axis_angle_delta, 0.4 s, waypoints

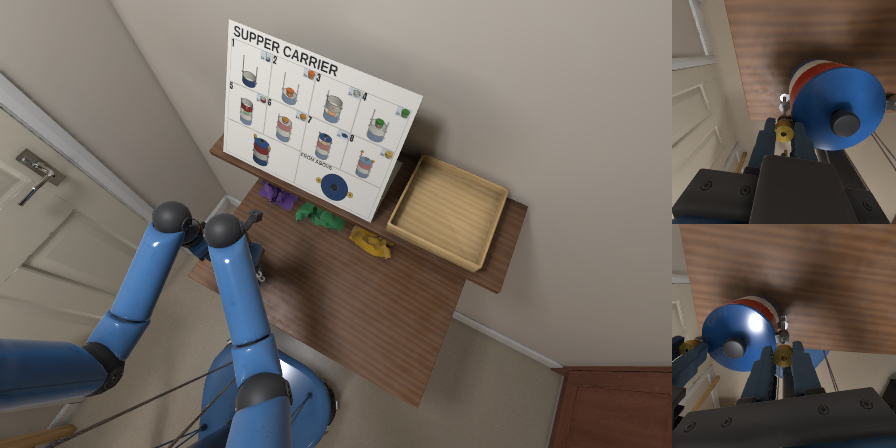R 409 115 212, 0 0 -100, 26 -97 0, 23. L 388 248 178, 0 0 -100, -26 -97 0, 22. Base. Camera 293 -184 1037, 36 17 -92, 47 -88 2

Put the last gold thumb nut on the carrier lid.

right position: 0.0 0.0 -0.2; rotation: 0.76 -0.30 -0.58 0.1; gripper: 1.7
left position: 0.0 0.0 0.0; rotation: 0.18 -0.39 -0.91 0.1; gripper: 1.6
base: 0.0 0.0 0.0
